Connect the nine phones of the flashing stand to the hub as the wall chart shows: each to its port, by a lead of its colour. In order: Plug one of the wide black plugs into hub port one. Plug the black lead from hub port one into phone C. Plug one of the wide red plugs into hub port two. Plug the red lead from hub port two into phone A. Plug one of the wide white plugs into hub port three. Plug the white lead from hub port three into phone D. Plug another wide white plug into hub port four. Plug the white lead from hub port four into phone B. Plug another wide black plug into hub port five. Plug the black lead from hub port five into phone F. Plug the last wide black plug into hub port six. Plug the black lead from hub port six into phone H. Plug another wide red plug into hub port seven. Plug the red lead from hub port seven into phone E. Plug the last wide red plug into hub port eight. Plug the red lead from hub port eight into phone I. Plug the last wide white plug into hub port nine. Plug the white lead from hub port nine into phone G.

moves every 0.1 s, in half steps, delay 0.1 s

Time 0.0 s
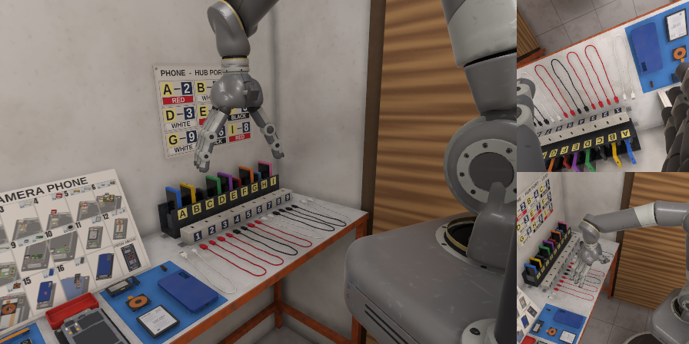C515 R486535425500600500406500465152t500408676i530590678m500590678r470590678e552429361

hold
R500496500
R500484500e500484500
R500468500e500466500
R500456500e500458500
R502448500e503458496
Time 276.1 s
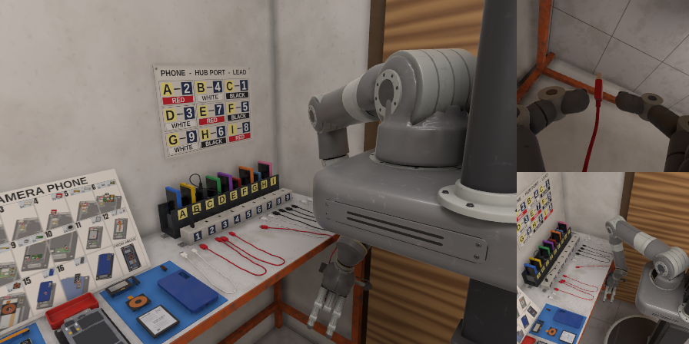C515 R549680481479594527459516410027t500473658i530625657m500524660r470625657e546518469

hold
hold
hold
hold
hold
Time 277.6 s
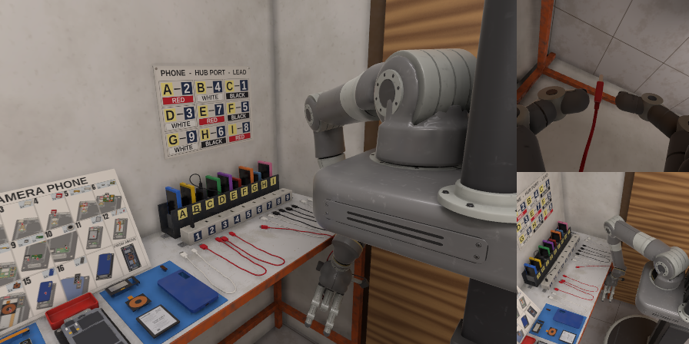C515 R548680483480594526459517410027t500473658i530625657m500524660r470625657e544517469

hold
hold
hold
hold
hold
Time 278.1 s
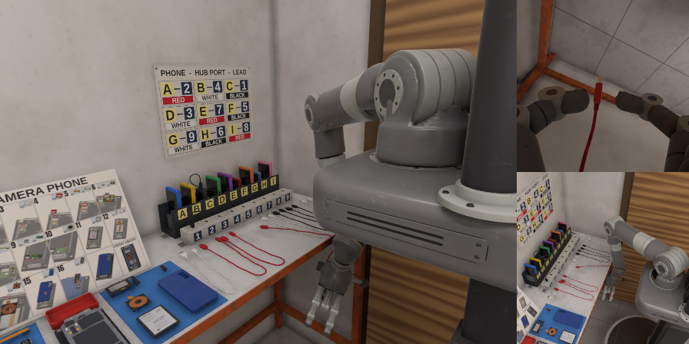C515 R548680483480594526459517410027t500473658i530625657m500524660r470625657e544517469

hold
Rt500503500m500497500
Rt500505500m500495500
Rm500495500
Rt500504500m500495500
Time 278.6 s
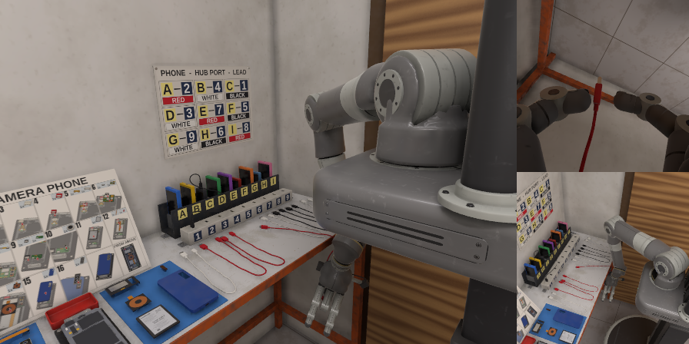C515 R548680483480594526459517410021t500476658i530625657m500521660r470625657e544517469

Rt500503500m500495500
Rt500503500m500495500
Rt500504500m500495500
Rt500504500m500495500
Rt500504500m500495500
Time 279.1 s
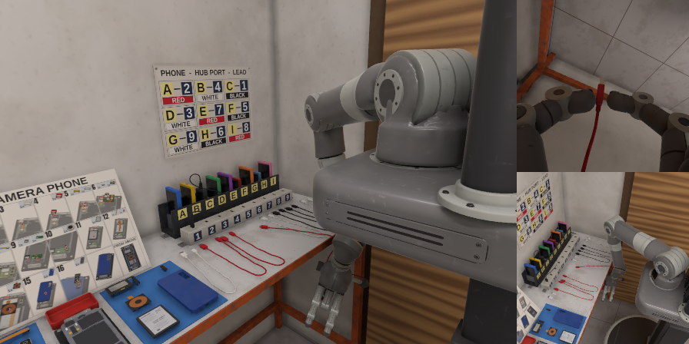C515 R548680483480594526459517410010t500481658i530625657m500514660r470625657e544517469

Rt500504500m500495500
Rt500505500m500495500
Rt500501498i500499501m500497498
Rt500505496i500496503m500490493r500497503
Rt500509493i500493506m500483488r500493506
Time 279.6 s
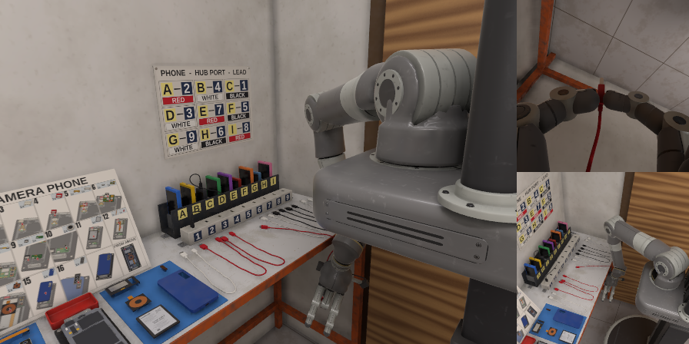C515 R548680483480594526459517410003t500484658i530625657m500510661r470625657e544517469

Rt500511493i500492507m500481487r500491508
Ri500492506r500492507
Rt500512493i500492506m500480487r500492506
Ri500492506m500481488r500492506
Rt500508496i500492505m500486492r500493505
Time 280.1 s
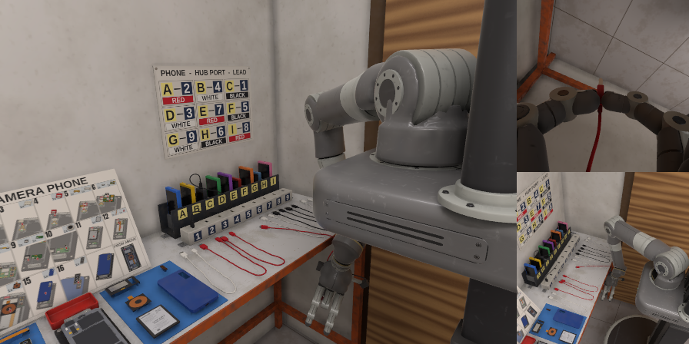C515 R548680483480594526459517410001t500484657i530613666m500509660r470613667e544517469

Rt500506497i500505496m500490494r500505496
Ri500509493r500505496
Ri500512491r500505496
Ri500511491r500505496
Ri500509492
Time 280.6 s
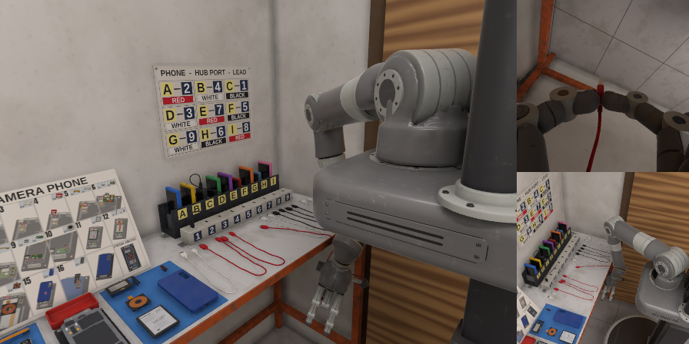C515 R548680483480594526459517410001t500484657i530619662m500509660r470611668e544517469

Rr500505496
Ri500503497r500505496
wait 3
Rt500504498m500494496r500503498
Rt500501500m500499500r500501500
Rt500499500m500501500
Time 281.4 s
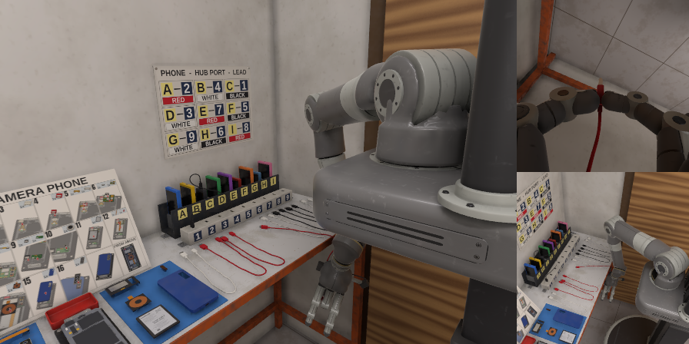C515 R548680483480594526459517410001t500484657i530626655m500509660r470613667e544517469

Rt500497500m500502500r500499501
Rt500496499m500503499r500498501
Rt500493500m500508500r500501499
Rt500489501i500499501m500513500r500507495
Rt500493500r500511492
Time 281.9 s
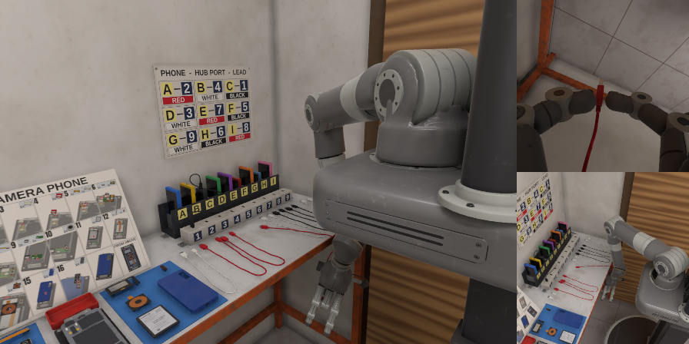C515 R548680483480594526459517410012t500479657i530626655m500515660r470612667e544517469

Rt500496500r500510492
Rr500506495
Rr500503497
Rr500503497
hold
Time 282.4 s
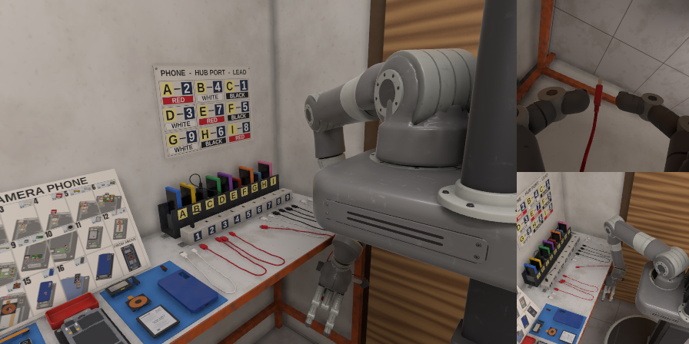C515 R548680483480594526459517410027t500474657i530625656m500524660r470622659e544517469

Rr500504496
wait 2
R505498496500496504500r500503497
R510498492498494511500
R516496489498490515500e576502509
R520494486499488521500r500503497e592502506
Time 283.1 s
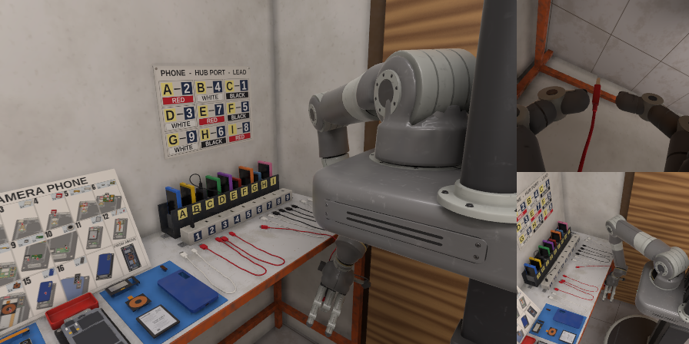C515 R549679482476594526461515409027t500474658i530625656m500524660r470620661e548517469

R520490491499486525500
R516490496498484527500r500503497
R516490500498484527500r500503497
R515490502498484527500r500503497
R514488504498484527500r500503497
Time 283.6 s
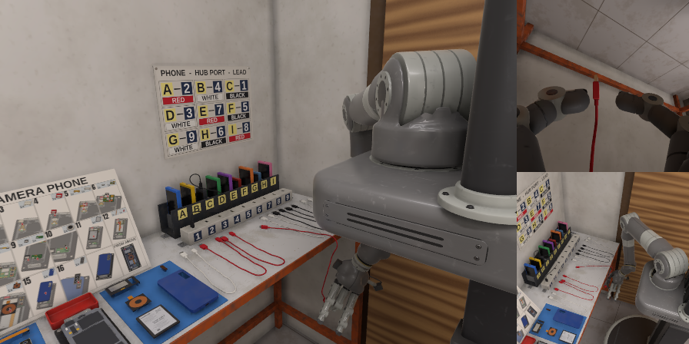C515 R553677480454586520471506405027t500474658i530625656m500524660r470618663e571519469

R514490504498486527500r500503497
R511492504499488521500
R508494502501492514500r500505496
R504498500500496507500
hold
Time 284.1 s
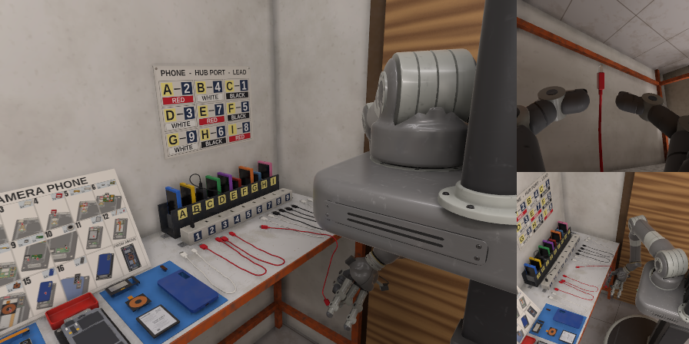C515 R556674480435575512482500402027t500474658i530625656m500524660r470616665e583525466

Rr500505496
Rr500505496
hold
R497500501
R495504501500502496500
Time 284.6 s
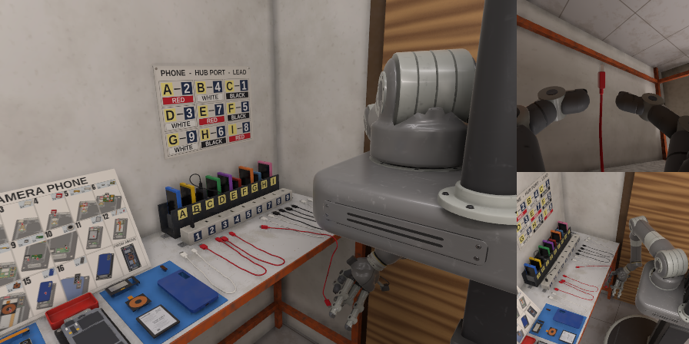C515 R556674480434575512483500402027t500474658i530625656m500524660r470623658e583526466

R490510501501504487500
R483516501502506478500
R478518501503508472500
R477518500503508472500
R476514502502506478500
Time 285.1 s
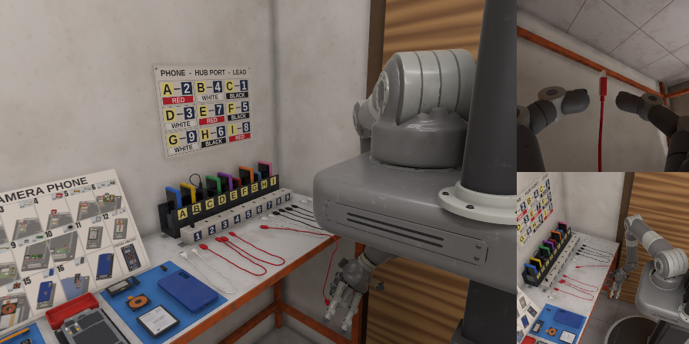C515 R553678481447583516479505402027t500474658i530625656m500524660r470625657e574523468

R479508504500502488500
R486502503
R495500501501500498500
hold
R500500500
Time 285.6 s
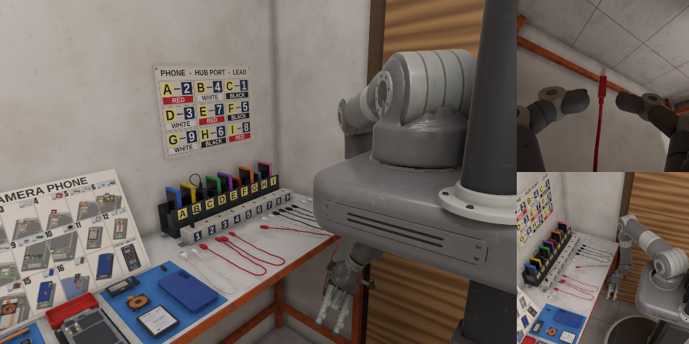C515 R549680482456588518477508403027t500474658i530625656m500524660r470625657e566521470

hold
Rt500504500m500496500
Rt500505500m500495500
Rm500495500
Rt500504500m500495500
Rm500495500
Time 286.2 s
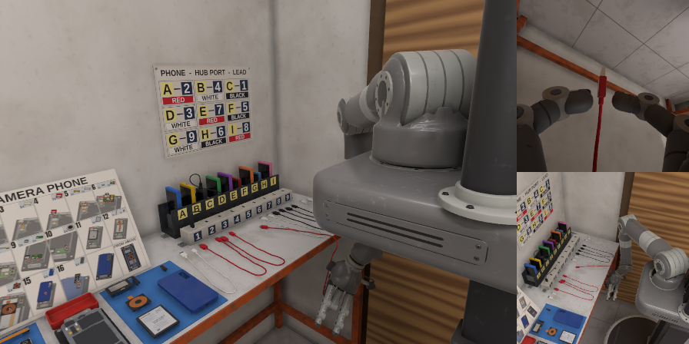C515 R549680482456588518477508403018t500478658i530625656m500519660r470625657e566521470

Rt500503500m500495500
Rt500503500m500495500
Rt500504500m500495500
Rt500504500m500495500
Rt500504500m500495500
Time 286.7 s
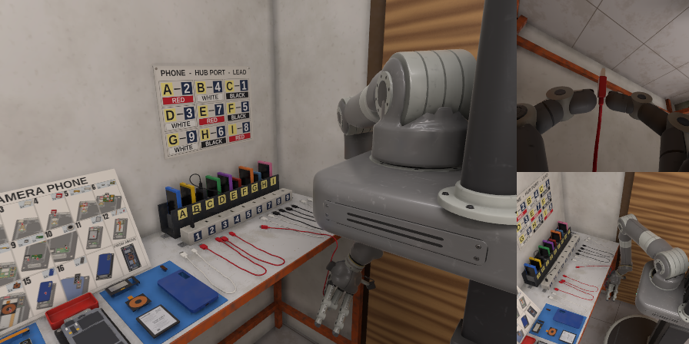C515 R549680482456588518477508403007t500482658i530625656m500512660r470625657e566521470

Rt500504500m500495500
Rt500501499i500499501m500496498r500499501
Rt500505496i500495505m500490493r500495504
Rt500512493i500493506m500481488r500493506
Rt500514492i500493506m500479487r500493506
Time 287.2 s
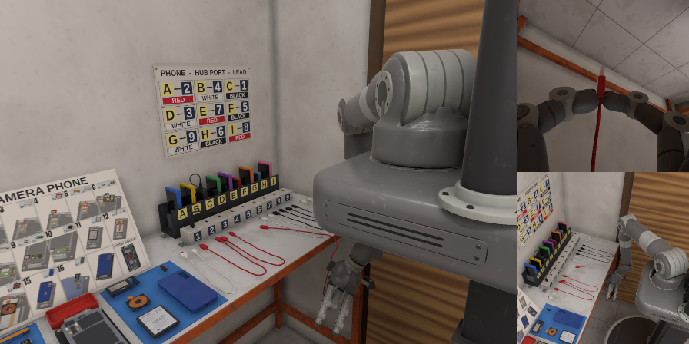C515 R549680482456588518477508403002t500484658i530623658m500509660r470622659e566521470

Ri500492506r500492506
Ri500492506m500479486r500492506
Rt500514492i500492506r500492506
Ri500492505r500492505
Ri500509493r500509493
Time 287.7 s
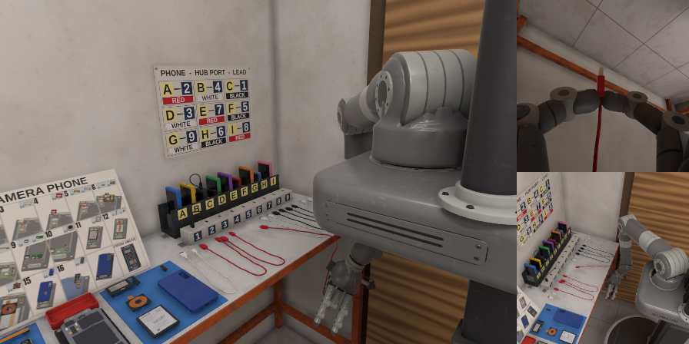C515 R549680482456588518477508403001t500485658i530611668m500509660r470611668e566521470

Ri500512491
Rr500512491
Ri500509492r500510492
hold
hold
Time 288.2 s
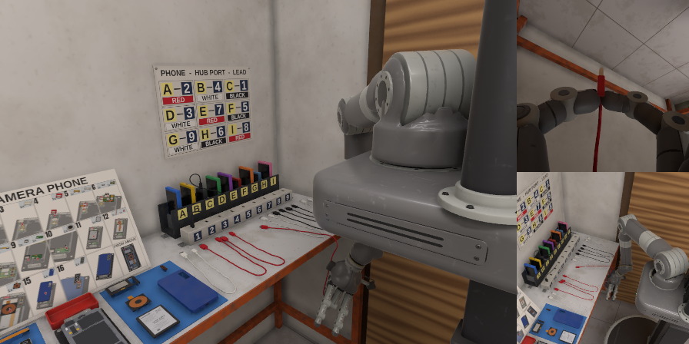C515 R549680482456588518477508403001t500485658i530623658m500509660r470623658e566521470

hold
hold
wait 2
R504488498
R507476492
R511462490
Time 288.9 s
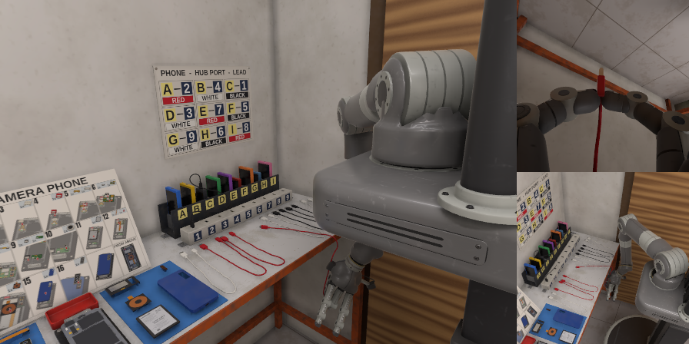C515 R549679481456588518477508403001t500485658i530626655m500509660r470626656e566520470

R513452487
R514448485
R514448485
R514448485
R515446486
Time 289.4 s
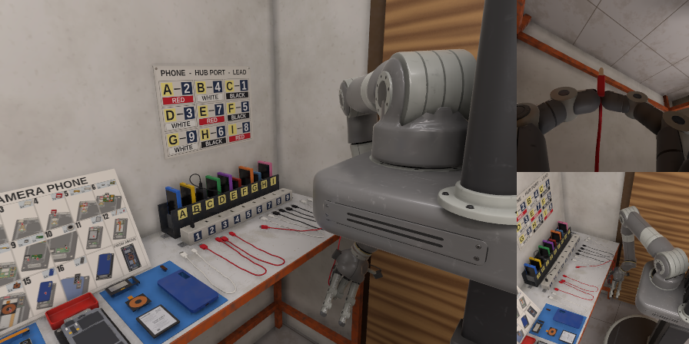C515 R552666478456588518477509403001t500485658i530626655m500509660r470626656e567507471

R515448486e515450498
R514448485e514448497
R514448485e508452495
R513450487e506452494
R511460490e510460495
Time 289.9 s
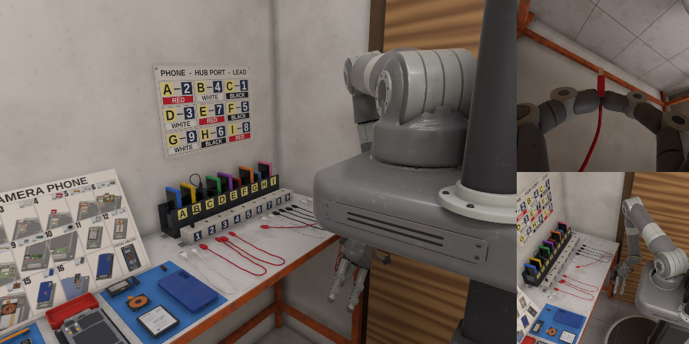C515 R557651474457588518477508403001t500485658i530626655m500509660r470626656e570493470

R509472493
R505486496
hold
hold
hold
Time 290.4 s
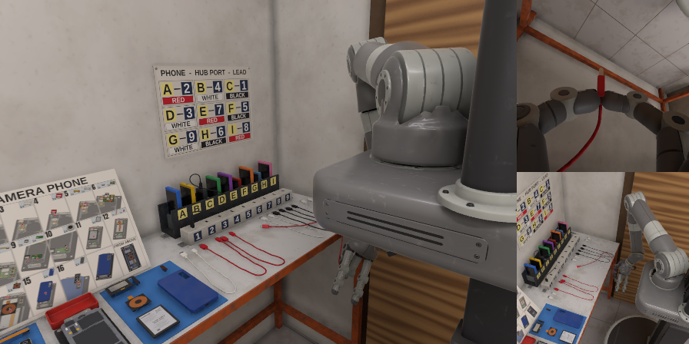C515 R559644472456588518477508403001t500485658i530626655m500509660r470626656e571486469

hold
R498498499
R500488500e497488501
R500472500e497472501
R500460500e500460500
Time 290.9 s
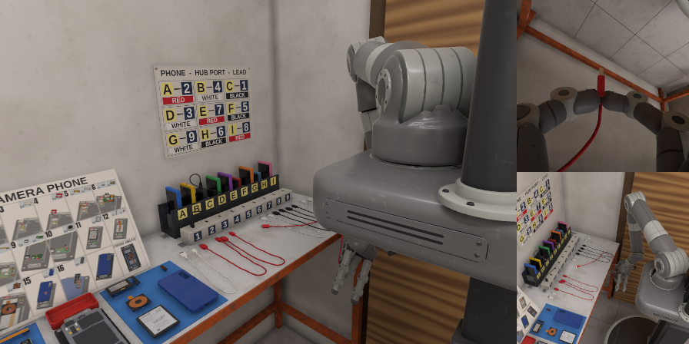C515 R558643472456588518477508403001t500485658i530626655m500509660r470626656e571485469

R500456500e500456500
R500460500e500460500
R500474500e500472500
hold
hold
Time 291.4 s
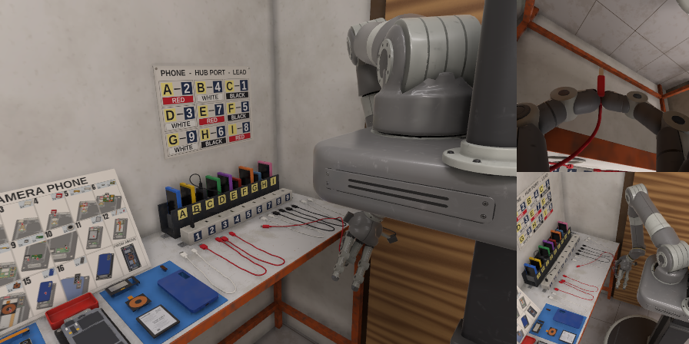C515 R559633472456588518477508403001t500485658i530626655m500509660r470626656e571475469

hold
hold
hold
R500488500
R500474500
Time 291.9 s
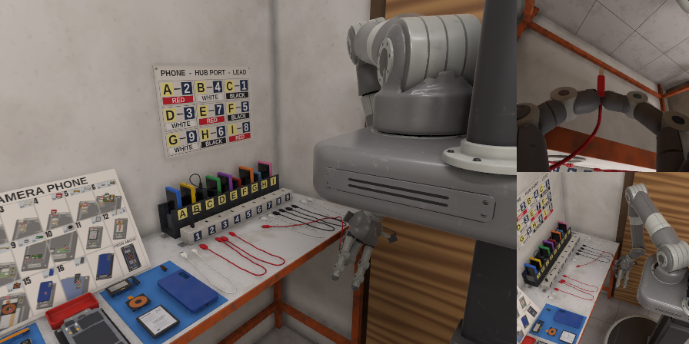C515 R559633472456588518477508403001t500485658i530626655m500509660r470626656e571475469

R500454500
R498438499
R497420501498502499500
R497410501
R494404499498504499500
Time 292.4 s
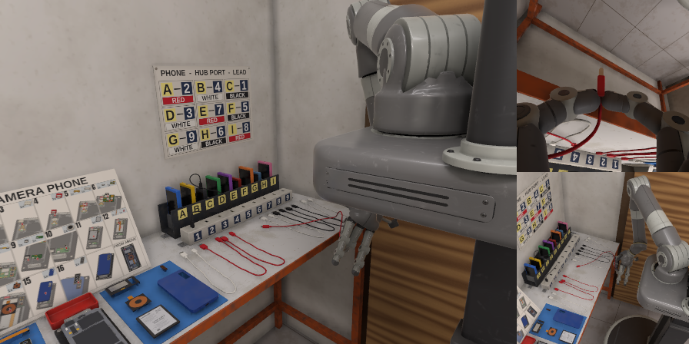C515 R558618472457588518476508403001t500485658i530626655m500509660r470626656e569460466

R488402497496508500500
R481400496494512499500
R476400493493516496500
R474398493493518496500
R474398493493518496500
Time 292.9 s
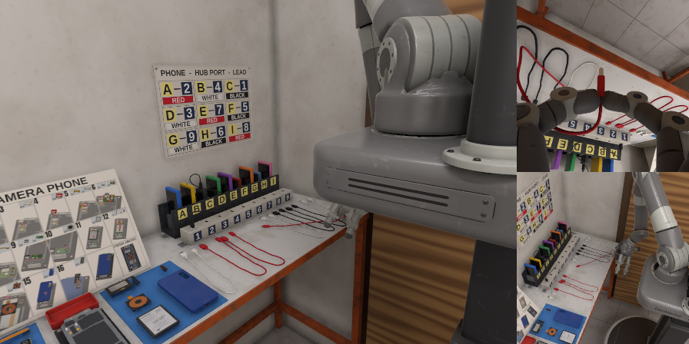C515 R555590471461590519467505406001t500485658i530626655m500509660r470626656e562432450

R475398495493518496500
R475400495493518496500
R475406495493518496500
R477412496493518496500
R480418498495516497500
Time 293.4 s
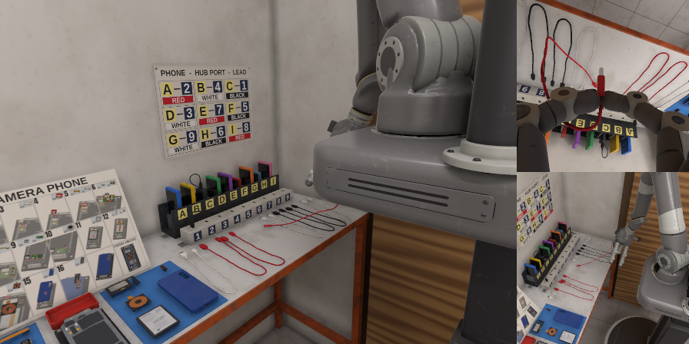C515 R548562469468593520450502413001t500485658i530626655m500509660r470626656e555407421

R481424496495514497500
R481428496495514497500
R480428498495514497500
R480428498495514497500
R479430499497514498500
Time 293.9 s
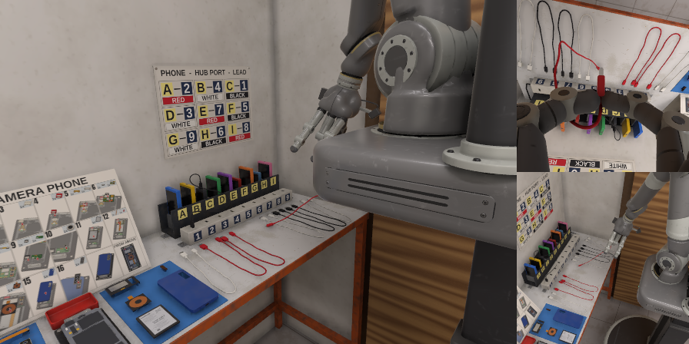C515 R542541467474594521438500421001t500485658i530626655m500509660r470626656e556397394

R468432502498514499500
R455436505502512501500
R439456512506510506500
R427482517509506512500
R418504521512502514500
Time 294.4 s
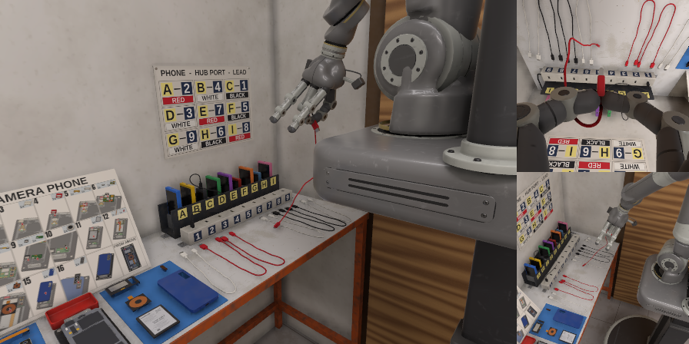C515 R532524468475594525429500430001t500485658i530626655m500509660r470626656e563395378

R415518521512502514500
R432524515511502513500
R451524512510500511500
R459520510508500510500
R462520510508500510500
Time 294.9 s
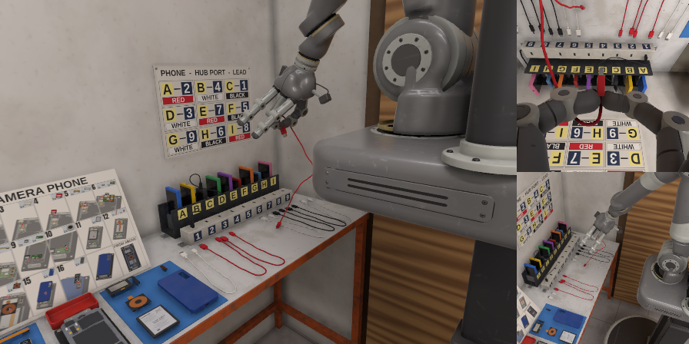C515 R511528474465587534427498431001t500485658i530626655m500509660r470626656e556395386

R463522511507500509500
R468522511506500506500
R470522510508500507500
R470522508507500509500
R466526510507500509500
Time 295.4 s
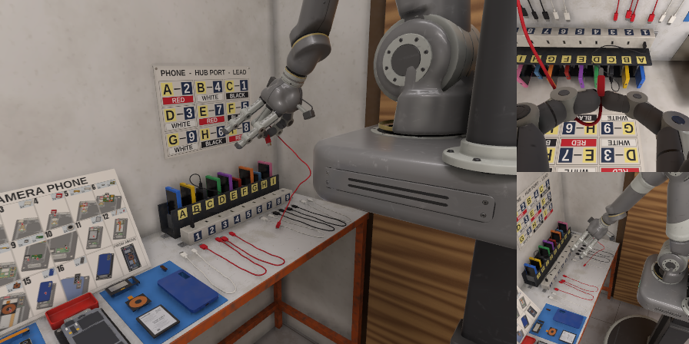C515 R501534476460583539427497432001t500485658i530626655m500509660r470626656e548397394

R462532512508500507500e443516536
R460536513508500507500e433522534
R454540514509500508500
R446552516510502511500
R440564518512502512500
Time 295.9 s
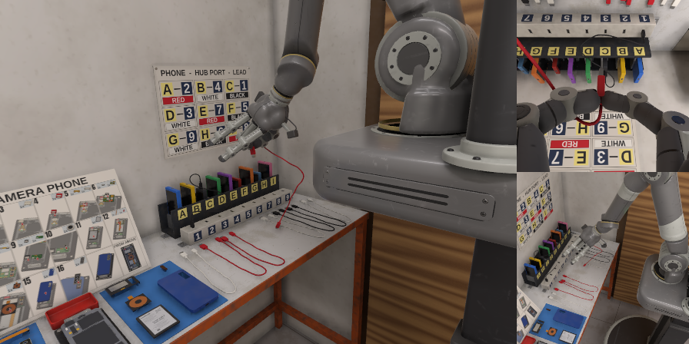C515 R489543479454577544427496432001t500485658i530626655m500509660r470626656e533403404

R438570518512502512500
R439574517512500512500
R441576516512500512500
R444580515512502512500
R446582516512502512500
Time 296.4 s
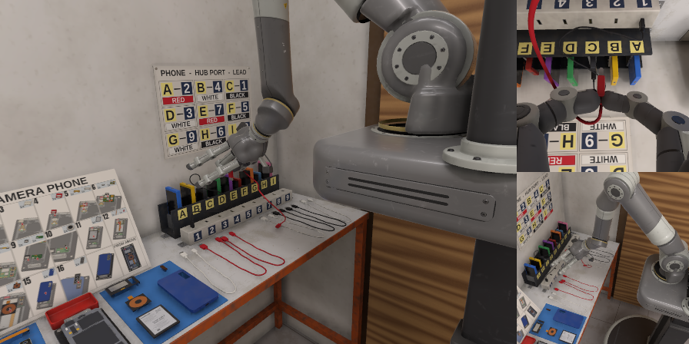C515 R472562484447567551427494432001t500485658i530626655m500509660r470626656e507422417

R450580514510500511500
R454574514508500510500
R458568519505500508500
R462560524504500505500
R468550525
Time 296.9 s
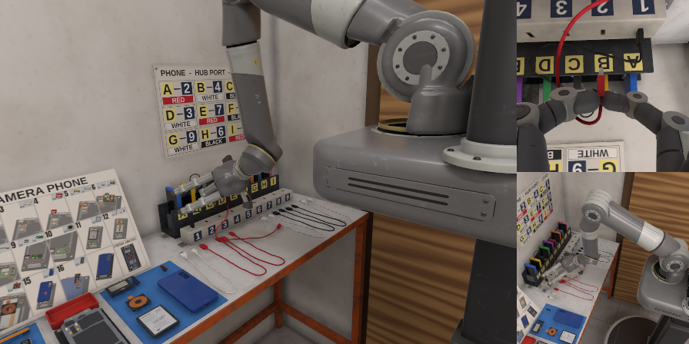C515 R457583489441558556427492432001t500485658i530626655m500509660r470626656e492447427

R472540523
R478532522
R485528517
R489520510
R495510504
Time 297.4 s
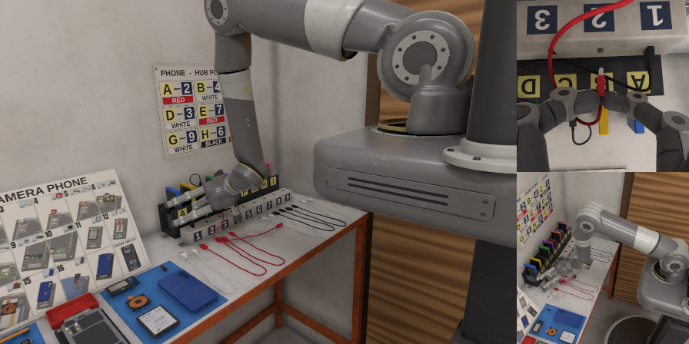C515 R450594495441557557427492432001t500485658i530626655m500509660r470626656e487459430

hold
hold
hold
hold
R499502502
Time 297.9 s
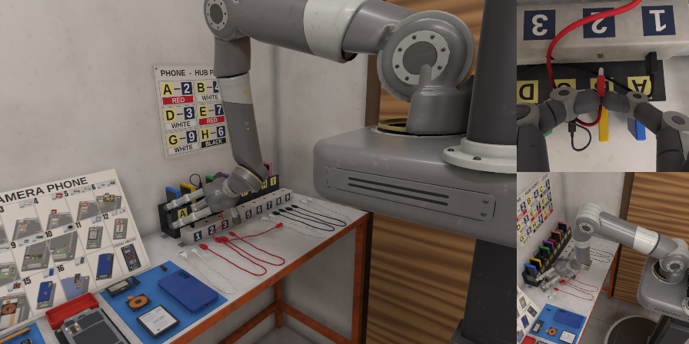C515 R449595496441557557427492432001t500485658i530626655m500509660r470626656e487461430

R498506503
hold
hold
hold
R498506499502500501500
